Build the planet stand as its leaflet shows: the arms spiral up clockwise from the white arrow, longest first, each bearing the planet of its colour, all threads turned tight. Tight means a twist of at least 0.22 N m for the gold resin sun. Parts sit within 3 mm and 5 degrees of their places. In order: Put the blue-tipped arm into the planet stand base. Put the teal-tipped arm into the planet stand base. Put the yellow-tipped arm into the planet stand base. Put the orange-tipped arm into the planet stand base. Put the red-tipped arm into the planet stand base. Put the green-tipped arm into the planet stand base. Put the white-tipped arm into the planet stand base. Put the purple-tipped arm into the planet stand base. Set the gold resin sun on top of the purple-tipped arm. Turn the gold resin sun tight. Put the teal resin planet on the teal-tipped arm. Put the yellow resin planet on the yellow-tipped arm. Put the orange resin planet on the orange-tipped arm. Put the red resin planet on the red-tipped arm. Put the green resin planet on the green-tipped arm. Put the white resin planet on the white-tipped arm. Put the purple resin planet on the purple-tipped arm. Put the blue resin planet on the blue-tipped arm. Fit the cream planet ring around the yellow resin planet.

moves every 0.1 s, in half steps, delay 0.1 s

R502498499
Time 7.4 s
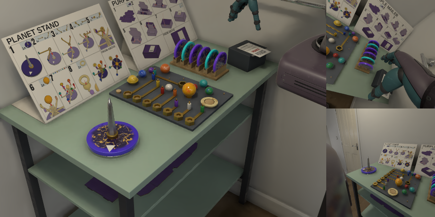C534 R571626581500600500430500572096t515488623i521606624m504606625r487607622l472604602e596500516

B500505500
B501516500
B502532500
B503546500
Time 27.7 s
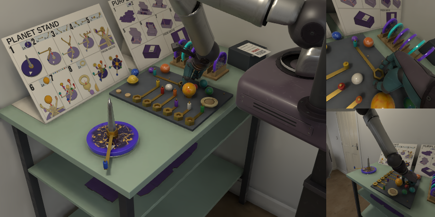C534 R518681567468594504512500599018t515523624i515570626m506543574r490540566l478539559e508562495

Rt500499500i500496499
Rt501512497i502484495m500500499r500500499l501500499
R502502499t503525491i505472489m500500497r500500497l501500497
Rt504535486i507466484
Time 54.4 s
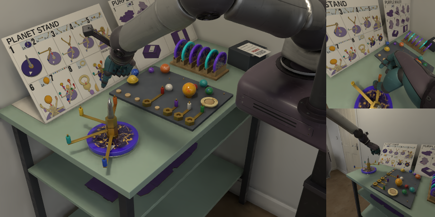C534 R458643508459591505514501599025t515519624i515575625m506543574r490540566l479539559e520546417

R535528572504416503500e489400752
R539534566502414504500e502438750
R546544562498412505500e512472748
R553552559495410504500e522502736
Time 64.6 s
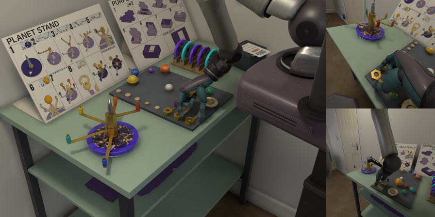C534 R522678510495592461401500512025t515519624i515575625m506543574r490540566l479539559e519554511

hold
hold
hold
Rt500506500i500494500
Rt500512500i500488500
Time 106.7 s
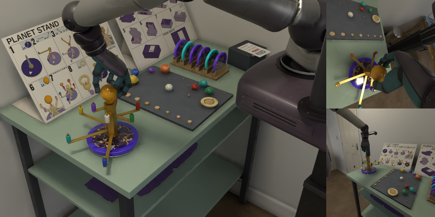C534 R460640487475597495595525520046t516518624i524579626m506579626r490543556l478541551e511544435

R503500501499440498500t500493500i500507500m500506500r500498506l501498505e512494479
R504500503500400500500i500503500m500503500r500498504l500499504
R504498503500374500500i500499500m500499500r500497504
R502496504502358499500r500498504l500500502
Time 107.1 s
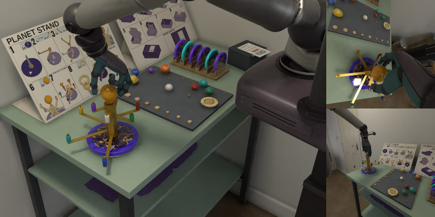C534 R460641487479597487583525550059t516511624i524585626m506585626r490541560l478540555e513543432

R499496503502350499500t499500500m500498500
R498498501502346499500
R497498499500346500500r500500502l500500502
R496498497501346502500
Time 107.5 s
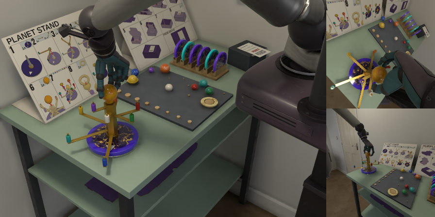C534 R460641487495597476522525594058t515510624i524583626m506583626r490539564l478540557e519534431

R498498496501346502500r500501501
R498498496501346502500r500501501l501499501
R499498494501346502500
R499498494501350502500
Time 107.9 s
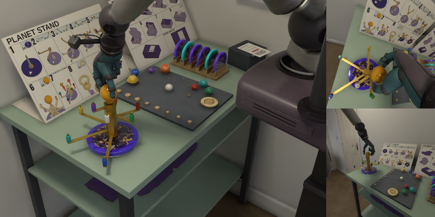C534 R460641487515597479444526579058t515510624i524583626m506583626r491540566l479539559e524522444

R499496494500354504500
R499492494500356504500
R499492494498356505500
R499490494497354504500
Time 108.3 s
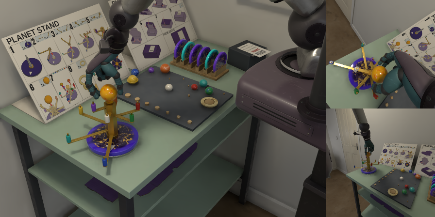C534 R461642487526597497405526515058t515510624i524583626m506583626r491540566l479539559e529516473

R500490496497352504500
R503490496497348504500
R505492497496348502500
R506494499496346502500
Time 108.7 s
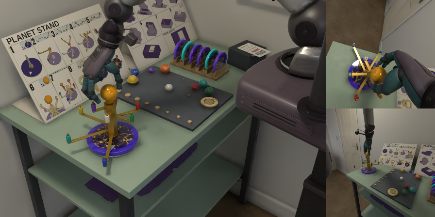C534 R460641486520597516424526441058t515510624i524583626m506583626r491540566l479539559e534523502

R509496500496346500500
R510496502497348499500
R510498502497352499500
R511498504499366498500
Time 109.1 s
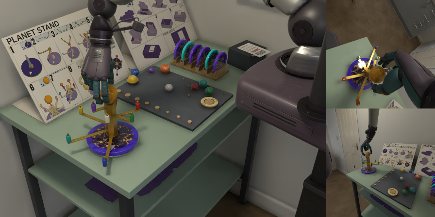C534 R460640486501597525493525403058t515510624i524583626m506583626r491540566l479539559e533537516

R510498502499388498500
R508498503499410498500
R505498502500422500500
R505500502500434500500
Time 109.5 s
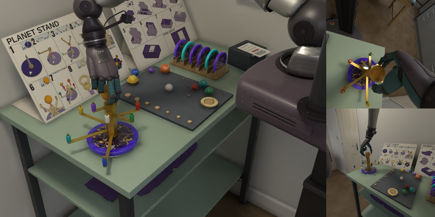C534 R461640487487597521550524417058t515510624i524583626m506583626r491540566l479539559e528545516

R504498500500450500500
R505498502500468500500
R504498500
hold
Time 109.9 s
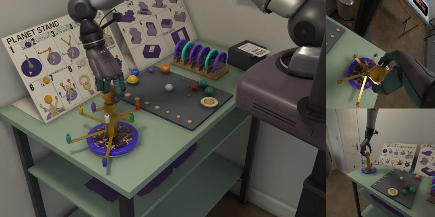C534 R461640487482597516571524433058t515510624i524583626m506583626r491540566l479539559e525546514

hold
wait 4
R505498502
hold
hold
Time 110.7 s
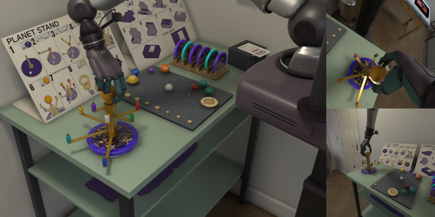C534 R461640487482597516571524434058t515510624i524583626m506583626r491540566l479539559e525547514

hold
hold
Rt500511500i500490500m500489500
Rt500512500i500488500m500488500
Rt500503500i500499500m500499500
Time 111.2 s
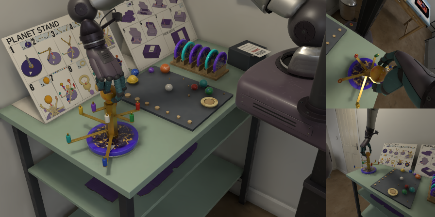C534 R461640487482597516571524434048t515515624i524578626m506578626r491540566l479539559e525546514

Rt501512498i499496499m500495498r499500498l500501499
Rt502526494i498489498m500489496r500500497l500500498
Rt503535489i498483496m500483494l501500497
R504498498500516500500r500500497l501500497
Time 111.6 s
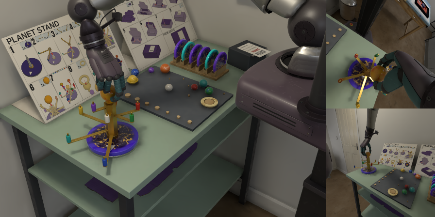C534 R461640487482597516571524434042t514519624i524576625m506576625r490540564l479539558e525546514

R504500498500548500500t504534489i498481496m500481494r500500497
R501502497499586498500t504534489l500500498
R499502498499618498500r500500497l500500498
R497502499497638499500t504532490i499484496m499484495l500500498
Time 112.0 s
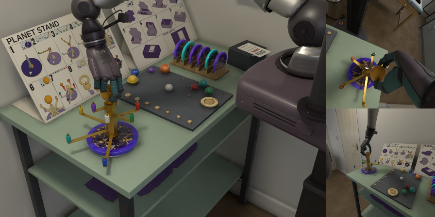C534 R461640487487597521551525418041t514520624i524575625m506575625r491540561l479539555e527545515

R497502499498650501500t504529492i499485497m499485496r500500497l500501498
R496500500498654501500t503527493i499487498m500487497r500501498l500501498
R496500502498654501500t503526494
R497502504498654501500t503525494i498488498m500488497r499501499l500501499
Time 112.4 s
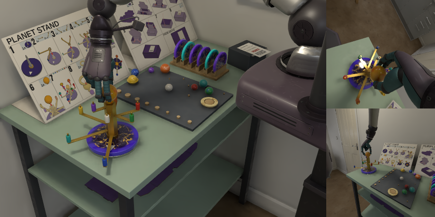C534 R461640487506597525477525406041t514519624i524575625m506575625r491540558l479540552e533537516

R497502504498654501500t503523495i498489498m499489497r499501499l500501499
R500502504499654503500t503522495i498490498
R501502506499654503500m500490497r500501499l500501499
R504502507499654503500t504524494r500501499
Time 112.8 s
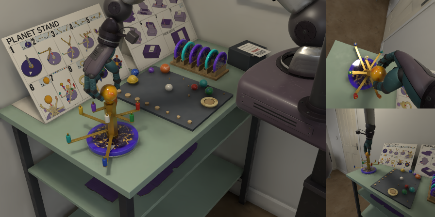C534 R461641487523597512415526454041t514518624i524575625m505575625r490541557l478541551e535524504

R504502507499650503500t504528493i499488498m500488497
R505502506501646502500t505531491i499487497m500486496r500502499
R505502506503644501500t505532491i499485497
R505500506504646503500
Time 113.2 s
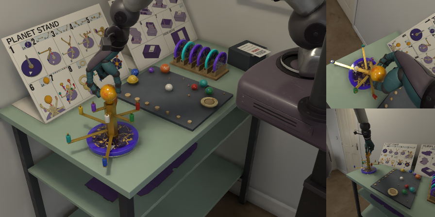C534 R461641487524597491408526530041t514519624i524575625m506575625r490543556l478542551e530515477

R507500505504648503500
R508500503505652502500t504531491i498486497
R508500503504652500500t504529492i498487497m500487496
R507500501504654500500t504528493m500488497
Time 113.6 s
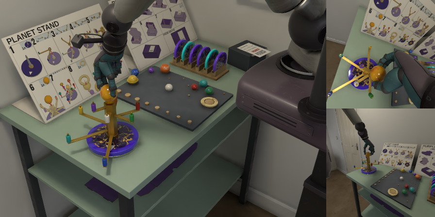C534 R461641487511597476458526587041t515519624i524575625m506575625r490543556l478542551e525520447

R507500501504654498500t504527493i498488498
R508500498502654499500
R508500498502650499500t504526494i499489498m499489497
R507502496502642499500t504525494i499489498
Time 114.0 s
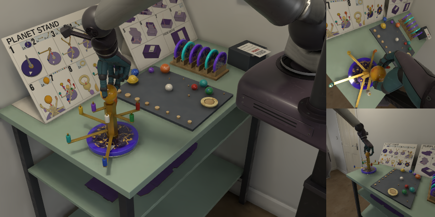C534 R461641487490597476537526589041t514519624i524575625m506575625r490543556l478542551e520533431

R505500497501620497500e464560504
R505500497501598497500t504524494i499490498m500490497
R504500498501582497500
R504500498501572497500
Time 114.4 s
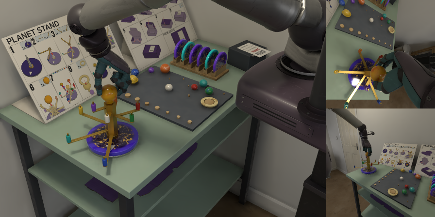C534 R461641487478597487583525549041t514519624i524575625m505575625r490543556l478542551e514542431

R504500498499556498500t504525494i498488498m500488497
R504500500499538498500t505527493i498487497m500487496
hold
hold
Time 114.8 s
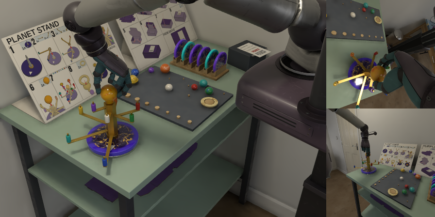C534 R461641487476597494594525523041t514519624i523575625m506575625r490543556l478542551e512545433

hold
Rt504528492
hold
Ri499486497
Rt503520496i499490499m500490498
Rt501506499i500497499m500497499
R503498501t500499500i500501500m500501500
Rt500497500i500503500m500503500
R503498501502492499500t500494500i500505500m500505500
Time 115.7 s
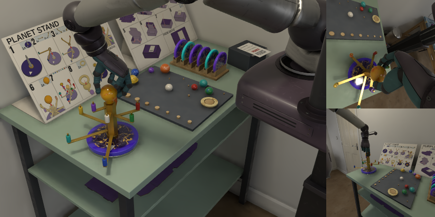C534 R461641487476597494595525520043t514518624i524576625m505576625r490543556l478542551e512545434

R503498501500462500500t501492500i500508500m500508500r500499502l500499501
R503498501500426500500i500504500m501505500r500498506l501498505
R501498502500390500500t501497500m501502500r500498504l500498504
R500498504500368500500t501500500r500498506l501498506
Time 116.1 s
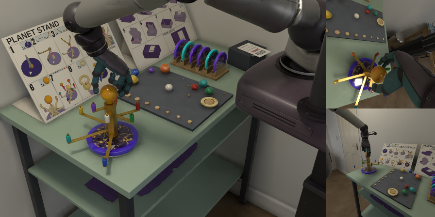C534 R461641487477597491590525535058t514510624i524583625m506583625r490542558l478541552e513544433

R497498504501354502500r500499505
R497498504501348502500r500499505l501500504
R498498501503346501500r500500502l500500502
R497496499503346501500r500500501
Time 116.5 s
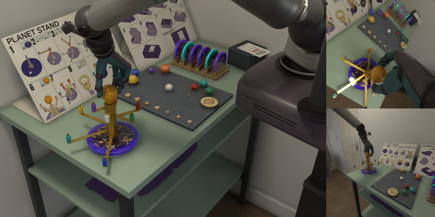C534 R461641487489597477542525587058t515510624i524583625m506583625r490540565l479539558e518536430

R497498499503346501500
R496498497501346502500
R498498496501348502500
R497496495501348502500
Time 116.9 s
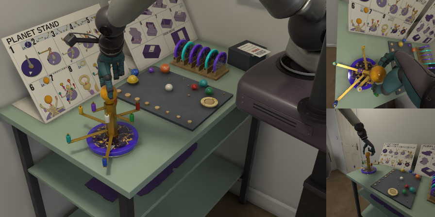C534 R461641487510597477463525590058t515510624i524583625m506583625r490540566l479539559e523524441

R499494494499352503500
R497494495500356504500
R499492494498356505500
R499492494498356505500
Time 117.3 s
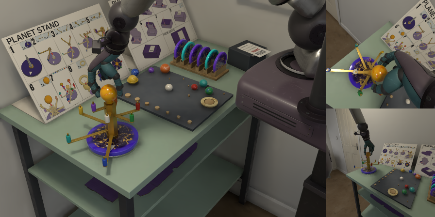C534 R461642487525596491410526535058t515510624i524583625m506583625r490540566l479539559e528516469

R500490496497354504500
R501490497497352504500e530568672
R502492499496350502500e520582646
R504494500496348502500e505590615
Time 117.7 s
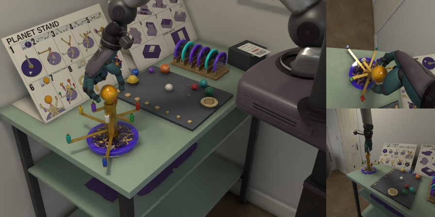C534 R461641486523597511412526460058t515510624i524583625m506583625r490540566l479539559e534521499

R506496499496346502500
R509496500496346502500
R510496502497350499500
R510498502497356499500
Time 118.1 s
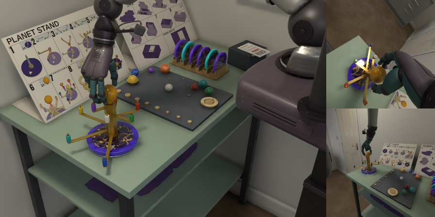C534 R461641486507597524471525408058t515510624i524583625m506583625r490540566l479539559e534534514

R508498503499376498500
R508498503499400498500
R508498503500418500500
R506498504500428500500
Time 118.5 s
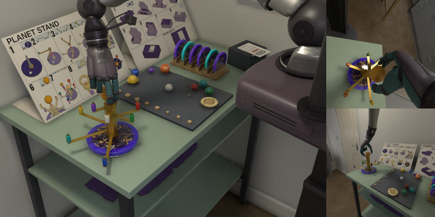C534 R461640487490597522539524411058t515510624i524583625m506583625r490540566l479539559e529543516

R505500502500442500500
R504498500502458499500
R504498500502476499500
hold
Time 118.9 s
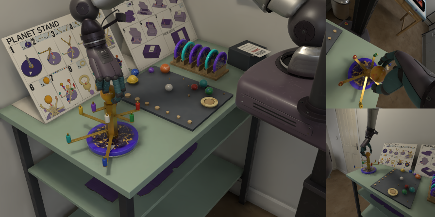C534 R461641487483597517567524430058t515510624i524583625m506583625r490540566l479539559e526546514

hold
hold
hold
Rt500510500i500491500m500490500
Rt500507500i500497500m500497499
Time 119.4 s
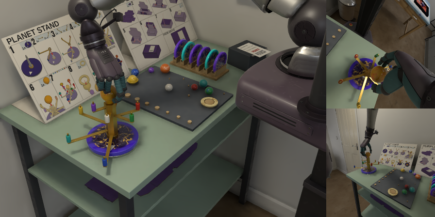C534 R461640487482597517570524433058t515510624i524583625m506583625r490540566l479539559e525546514

Rt500502500i500498500m500498500
Rt500503500i500495500m500499500
Rt500503500i500495500m500500501
Ri500495500
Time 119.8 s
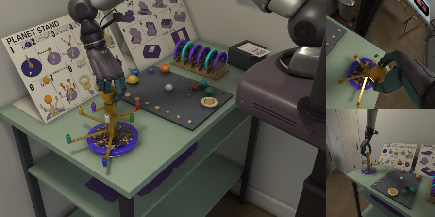C534 R461640487482597517570525433047t515516624i524578626m506579625r490540566l479539559e525546514

Rt500501500i500498500m500499500
Rt501514498i499492499m500492498r500500499l500500499
Rt502527494i498485497m499485496r500500497l501500497
Rt503535489i498481495m499483494
R502498499500512500500t503533489i498481495r500500497
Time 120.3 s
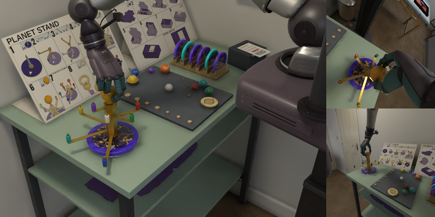C534 R461640487482597517570524433041t515520624i524575626m506576625r490540564l479539558e525546514

R501500497500544500500i498480495m500483495r500500497l501501498
R498500496498582501500t503531490m500484495l501501498
R498500496498616501500t502526493i498484496m500487496r500500497l500500498
R496500497498638501500t501518496i499488498m500491498r500500497l500500498
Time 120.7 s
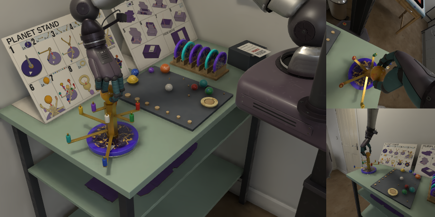C534 R461641487486597520557525422040t515520624i524575625m506575625r490540561l479540555e527545514

R496500500498648501500t501517496i499489498m500492498l500500498
R496500500498652501500t501518496m500491498r500501498l500501498
R496500502498652501500t502520496i498488498
R497500504498654501500t502524494i498486497m499489497r499501499l500501499
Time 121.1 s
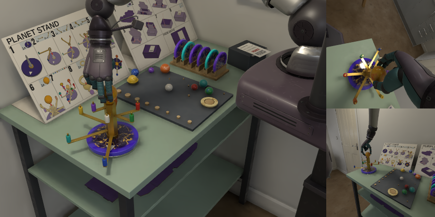C534 R461641487503597524486525404041t515519624i525575625m507575625r491540558l479540552e533537515

R498500505498654501500t503527493i498485497m499488497r499501499l500501499
R499502507500654500500t503528493
R502502508500654500500t504528493r500501499l500501499
R502502508501652502500t504527493r500501499
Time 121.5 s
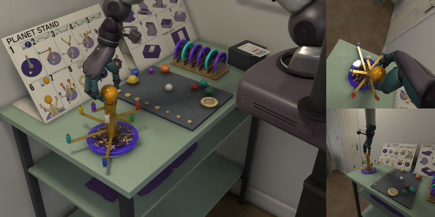C534 R461641486521597513420525446040t514519624i524574625m506575625r490541557l478541551e535524504

R504502509501648502500
R506502508503644501500
R508502507503642501500t504526493i498486497m500489497r500501500
R508500507503644501500
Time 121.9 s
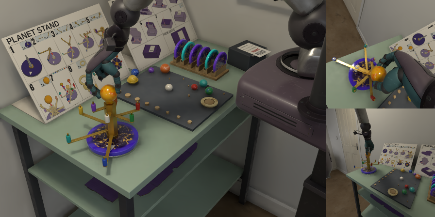C534 R460641487524597493406525521040t515519624i525574625m506575625r490542556l478542551e530515476

R510500506502648499500
R511500504504650498500
R510500502504652498500
R511500499504652498500t502525494m500490498
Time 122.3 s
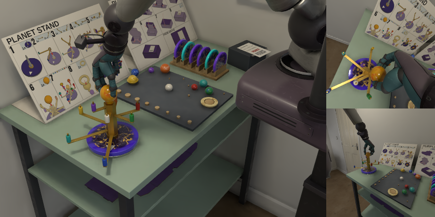C534 R461641487512597477450526582040t516519624i524574625m506574625r490543556l478542551e524521446

R511500499504652498500
R510500497501652497500
R509500496501650497500t503523495i498488498m500491498
R509500496500642496500t503522495
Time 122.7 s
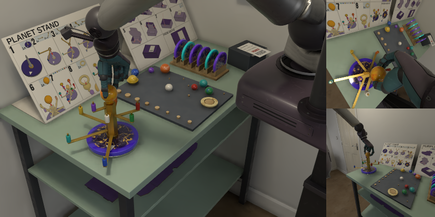C534 R461641487492597476527525593040t515519624i524574625m507574625r490543556l478542551e520534430

R508500494498620496500i498489498m500492498
R506500495498596496500t504521496
R506500495499580498500t505520496
R506500495499570498500
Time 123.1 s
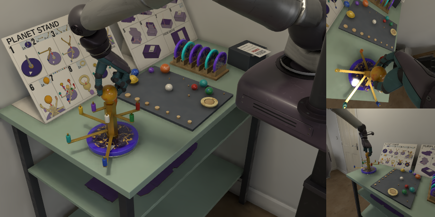C534 R461641487479597487581525554040t514519624i524574626m507575626r490543556l478542551e514542431

R505500496499554498500t505521496
R503500496499538498500t504521495
R504500498
hold
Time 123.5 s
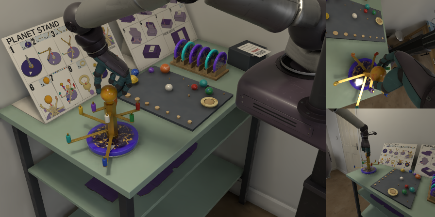C534 R461641487476597495594525524040t515519624i524575626m507575626r490543556l478542551e512545433

Rt504523495i498486497m499490497
Rt504524494m499489497
hold
hold
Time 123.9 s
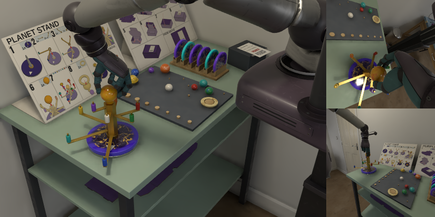C534 R461641487476597496595525520040t515519624i523575626m506575625r490543556l478542551e512545434

Rt502512498i499493499m500495499
R504498500t500499500i501500500m501500500
Rt500498500i500502500m500502500
R503498501497494499500t500496500i500504500m500504500
R503498501500466500500t500492500i500508500m500508500r500499502l500499501
R503498501500430500500r500500504l501497503e515488475
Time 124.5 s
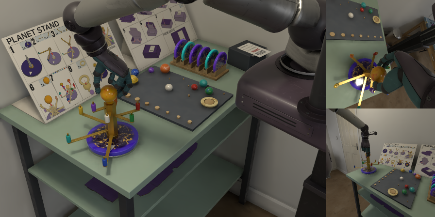C534 R461641487476597495594524522047t515516624i524578626m506578626r490543556l478542551e512545434

R503498501500392500500t500495500i500504500m500504500r500499504l500499504
R501498502500368500500t500499500r500497504l500499503
R499498503500354500500m500499500r500497504l500500506
R497498504502348499500r500498504
